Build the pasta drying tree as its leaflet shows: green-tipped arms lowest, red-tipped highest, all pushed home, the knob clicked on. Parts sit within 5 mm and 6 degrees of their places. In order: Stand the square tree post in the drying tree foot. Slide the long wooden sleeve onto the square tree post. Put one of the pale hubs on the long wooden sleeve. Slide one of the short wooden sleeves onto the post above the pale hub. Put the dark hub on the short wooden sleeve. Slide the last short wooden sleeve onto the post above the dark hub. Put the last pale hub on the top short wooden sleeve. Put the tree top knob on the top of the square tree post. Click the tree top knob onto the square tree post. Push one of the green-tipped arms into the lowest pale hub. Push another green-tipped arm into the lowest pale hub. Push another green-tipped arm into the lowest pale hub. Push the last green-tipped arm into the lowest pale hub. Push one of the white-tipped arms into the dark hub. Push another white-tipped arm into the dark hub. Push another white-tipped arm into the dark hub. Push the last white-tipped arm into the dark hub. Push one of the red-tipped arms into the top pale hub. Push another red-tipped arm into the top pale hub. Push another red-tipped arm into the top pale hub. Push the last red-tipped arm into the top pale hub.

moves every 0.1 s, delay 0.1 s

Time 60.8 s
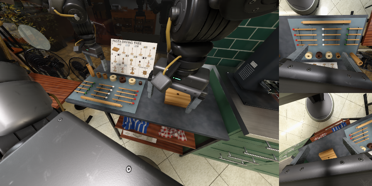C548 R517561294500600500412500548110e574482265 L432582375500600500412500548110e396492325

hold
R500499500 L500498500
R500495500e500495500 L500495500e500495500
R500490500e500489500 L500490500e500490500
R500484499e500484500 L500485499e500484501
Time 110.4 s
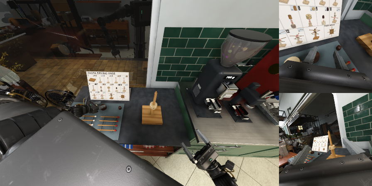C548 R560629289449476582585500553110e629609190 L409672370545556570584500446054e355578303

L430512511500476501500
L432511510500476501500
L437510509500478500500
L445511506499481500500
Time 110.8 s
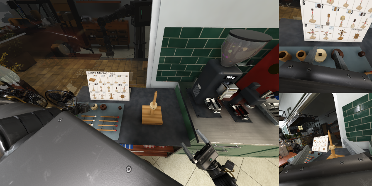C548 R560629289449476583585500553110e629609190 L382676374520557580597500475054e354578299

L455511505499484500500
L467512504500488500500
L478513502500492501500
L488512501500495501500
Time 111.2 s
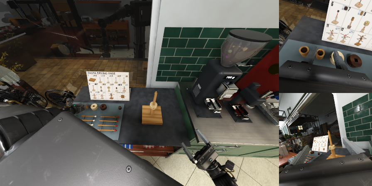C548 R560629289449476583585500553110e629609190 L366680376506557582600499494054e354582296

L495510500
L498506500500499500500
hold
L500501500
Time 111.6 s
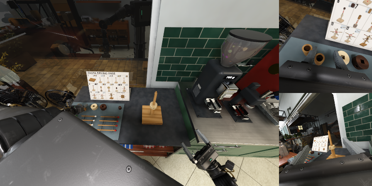C548 R560629289449476583585500553110e629609190 L363684377502557582600499498054e356587294

hold
hold
L499495501496500500505
L499490503492500501516
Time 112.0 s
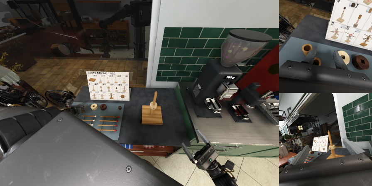C548 R560629289449476583585500553110e629609190 L363684377502558582600499498054e356587294

L498482505486501502500
L498477506479501502516
L498469507474500502500
L498465507471500502500
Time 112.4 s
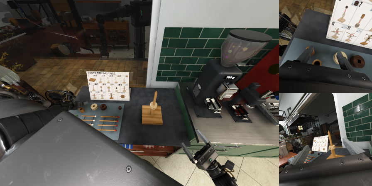C548 R560629289449476582585500553110e629609190 L362676379501575566600501497078e355570306

L498463505470500501500
L497464503472499500500
L498471501477498500500
L499479501482499499503
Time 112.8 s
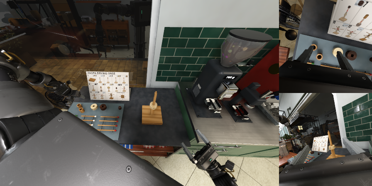C548 R560629289449476583585500553110e628609190 L360663380500593536600501497078e365543324

L499487501487499499500
L500494501492499499500
hold
hold
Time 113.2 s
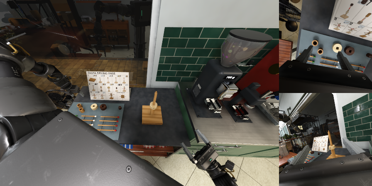C548 R560629289449476583585500553110e629609190 L361657381501599517600500499081e370538330

hold
hold
L500499500
hold
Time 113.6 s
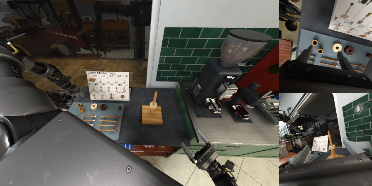C548 R560629289449476583585500553110e629609190 L361657381501599517600500499081e371538330

hold
hold
L500505496502500499494
L500510491505500498482e491506492
L499518485510500497500e484509483
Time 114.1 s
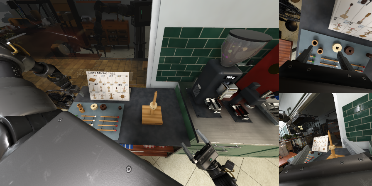C548 R560629289449476583585500553110e628609190 L361658381501598518600499499081e370539330

L499524481515500497474e480515478
L498529478520500497500e479524476
L497529479525499498473
L495525483528499500500
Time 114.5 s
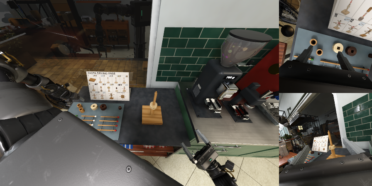C548 R560629289449476582585500553110e629609190 L360667374505593537600496498081e363545322

L494522486530499502500
L492520488528499503500
L493518490524499503500
L494517492518499502500
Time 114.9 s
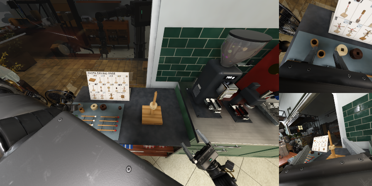C548 R560629289449476583585500553110e629609190 L358677367503572570600498498054e355565308

L497515495512500501500
L499511499506500501500
L500508500
hold
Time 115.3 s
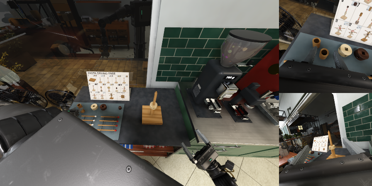C548 R560629289449476583585500553110e629609190 L356683365501558582600500498054e355582297

L500501500
hold
hold
L500504501
L500509504
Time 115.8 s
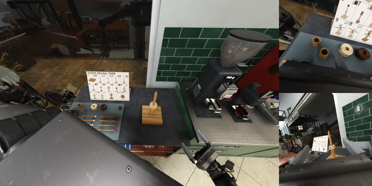C548 R560629289449476583585500553110e629609190 L357684365501557582600500498054e355583296

L500515506
L500519508
L500521508
L501519508
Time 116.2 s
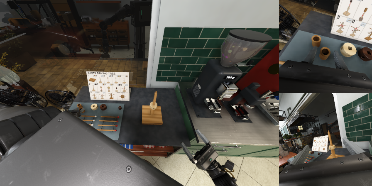C548 R560629289449476583585500553110e629609190 L356690368501558582600500498054e357590295

L501513506
L500508503500500500460
L500504501500500500460
L500501500500500500460
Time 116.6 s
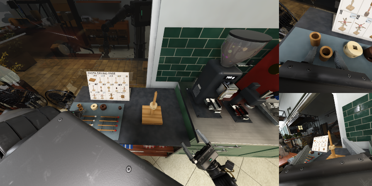C548 R560629289449476583585500553110e629609190 L357696370501557582600500498054e360597293

L500500500500500500460
L500500500500500500464
hold
L500499500
L500496500
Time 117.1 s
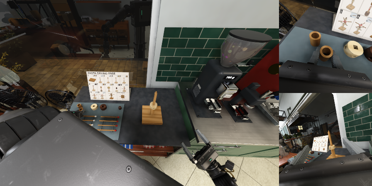C548 R560629289449476583585500553110e629609190 L357696370501557582600500498035e360598293

L500490500
L502481500
L506474501500502500500
L517469502500505500500
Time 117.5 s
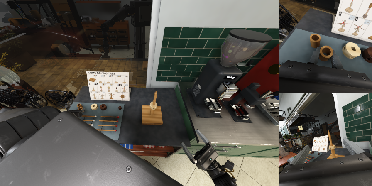C548 R560629289449476583585500553110e629609190 L357692370501557582600500498035e358593295

L529466502500507500500
L543466503500510500500
L553468504500514500500
L560470504500516500500
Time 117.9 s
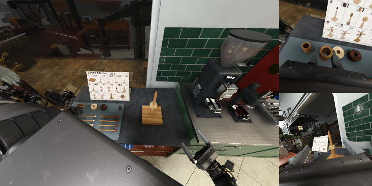C548 R560629289449476582585500553110e629609190 L368679371509558581599501489035e355578301

L563469504501516500500
L563469504501516500500
L564469504500517501500
L563470504500517501500
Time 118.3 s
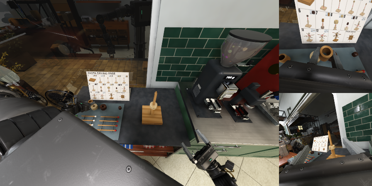C548 R560629289449476583585500553110e629609190 L390667372524557578595501470035e356568308

L563469504500517500500
L564469503500517500500
L564469503500517500500
L563469503501517500500
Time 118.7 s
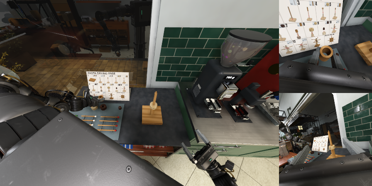C548 R560629289449476583585500553110e629609190 L420653374542558570584503446035e357561313

L562469503501516500500
L563469503500516500500
L563468502500517500500
L562469502500516500500
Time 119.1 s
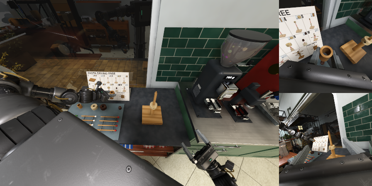C548 R560629289449476583585500553110e629609190 L446640375557557559570504429035e358563315

L563469503500516500500
L562469503500516500500
L562469502500517501500
L561471499500516501500
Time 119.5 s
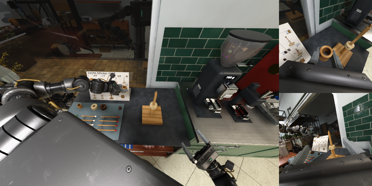C548 R560629289449476583585500553110e629609190 L472627376569557545552504414035e367580320

L561472496500516500500
L560474489500517500500
L558478481499518500500
L553484474498517500500
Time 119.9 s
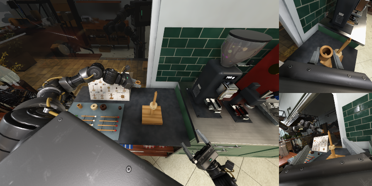C548 R560629289449476583585500553110e629609190 L498616374577557527530505405035e387590336

L549488470497516500500
L543490472498514500500
L534493477498511499500
L524497483498508499500
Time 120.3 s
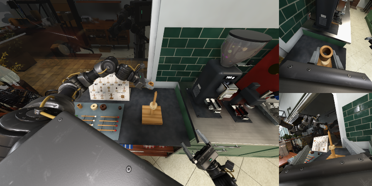C548 R560629289449476583585500553110e628609190 L518610363581558507507502400035e406592346

L515501489499505500500
L508502493500503500500
L503504497
L500504499
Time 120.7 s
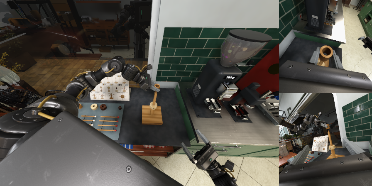C548 R560629289449476583585500553110e628609190 L526610357582558499499501400035e414593348

L500503500
L500502501
L500502500
hold
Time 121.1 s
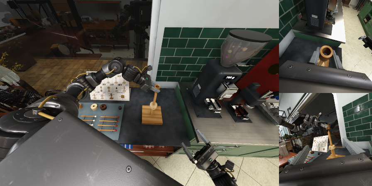C548 R560629289449476583585500553110e629609190 L526611357582558499498500400035e414594348

L500501500
hold
hold
hold
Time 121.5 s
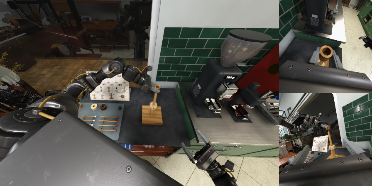C548 R560629289449476583585500553110e629609190 L526612357582558499498500400035e414594347

L499502500
L499505500
L499512501499500500500
L500520501
L500532500
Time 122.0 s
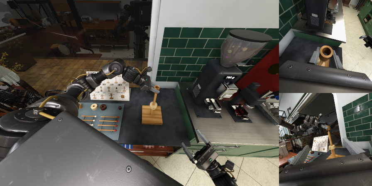C548 R560629289449476583585500553110e629609190 L526615357582558499498500400035e413596347

L500543500
L500552500
L499557500
L499556499
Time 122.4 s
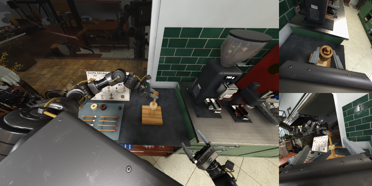C548 R560629289449476583585500553110e629609190 L526631357582558498498499400035e412604341

L500548499
L500532500
L499518500
L500507500
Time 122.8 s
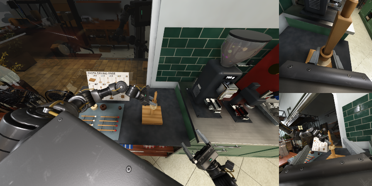C548 R560629289449476583585500553110e629609190 L526651357582557498498499400035e412612334

L500502500
hold
L500501500
hold
hold
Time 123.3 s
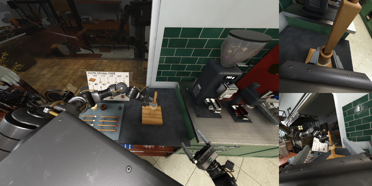C548 R560629289449476583585500553110e629609190 L526653357582557499498500400035e412613334

L500501500500500500519
hold
hold
hold
hold
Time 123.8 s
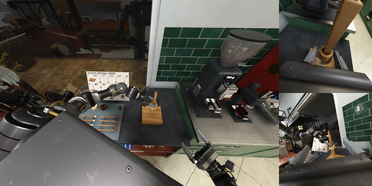C548 R560629289449476583585500553110e629609190 L526653357582558498498500400054e412613334

hold
L498499500
L494497500
L487495500
L479493500
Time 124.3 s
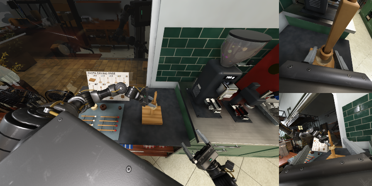C548 R560629289449476583585500553110e628609190 L524652357582557499498500400054e411613334

L469494501500497500503
L459496503500493500500
L451502506499488500505
L445509508499483500500
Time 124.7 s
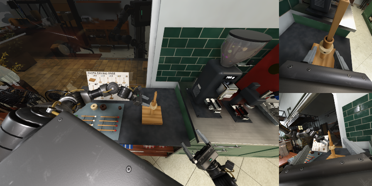C548 R560629289449476582585500553110e628609190 L510650358582558504505500400062e399609331

L441515510499478499506
L438518511499475499500
L437519511500474500506
L436520512500474500500
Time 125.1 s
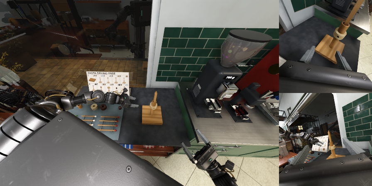C548 R560629289449476582585500553110e629609190 L485657363577558529537498407073e379604318

L435520512500473499504
L433521512500472499500
L433521511500472500500
L433521511501471501500e487502469
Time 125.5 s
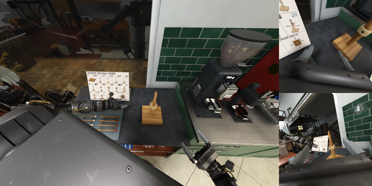C548 R560629289449476582585500553110e629609190 L458665368561558555569497427078e365598305

L433521511501470501500e492508469
L432521510501470501500
L434520509501471501500
L439519508500473501500
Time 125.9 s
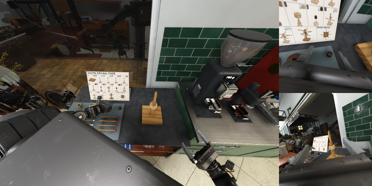C548 R560629289449476582585500553110e629609190 L433672372537558573590498457078e361599293

L446519506500476501500
L456518505500480501500
L468517503500485501500
L480515502500490501500
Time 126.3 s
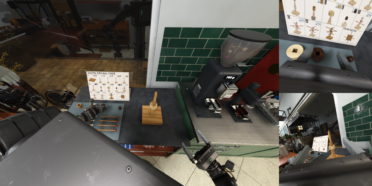C548 R560629289449476583585500553110e629609190 L411679374510558581599499488078e362603286

L489513501500495501500
L495511500
L499507500500499500500
hold
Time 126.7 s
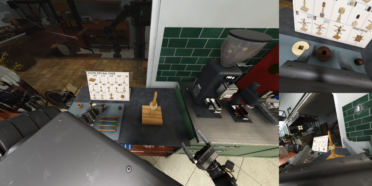C548 R560629289449476583585500553110e629609190 L405685375502558582600500498078e364607284

hold
hold
L500504502
L501509504
L501515506
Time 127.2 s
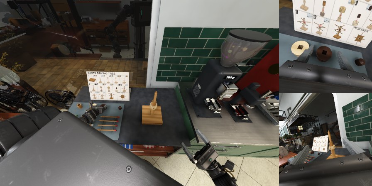C548 R560629289449476583585500553110e629609190 L405686376502558582600500498078e365609284

L501519508
L500520508500500501500
L500519508
L500513506
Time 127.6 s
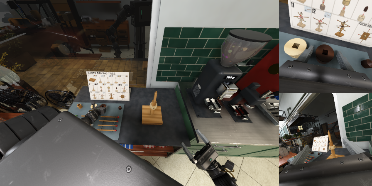C548 R560629289449476583585500553110e629609190 L405693378501558582600500498078e370614284

L500509503500500500460
L500505501500500500460
L500501500500500500460
L500500500500500500460
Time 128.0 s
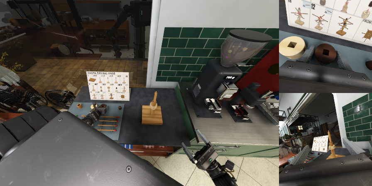C548 R560629289449476583585500553110e629609190 L405698380501557582600500498064e373617285

L500500500500500500460
L500500500500500500490
L500499500500500500490
L500495500500500500490
L500489500
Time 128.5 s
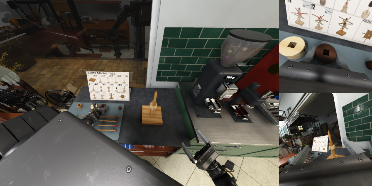C548 R560629289449476583585500553110e629609190 L405697380501557582600500498059e373617285

L502481499500501500500
L506473499500502500500
L515465499500506500500
L526460498500510500500
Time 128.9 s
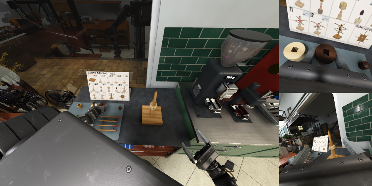C548 R560629289449476582585500553110e629609190 L407688380503558582600500496059e369613286

L539458496500514500500
L548458495500517500500
L553458494500520500500
L556458494500521500500
